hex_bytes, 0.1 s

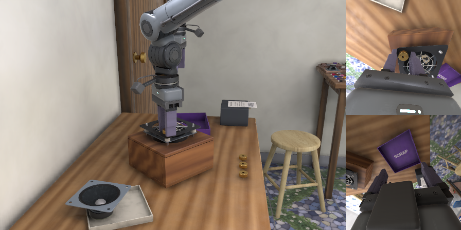R 13 264 1311, 0 100 0, 26 0 97, 94. L -21 354 904, 0 100 0, -42 0 91, 35. Base. Camera 508, -1 33 94, 100 2 0

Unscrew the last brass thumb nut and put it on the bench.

80080080080080080000080180080C802803A9D9FF800800800
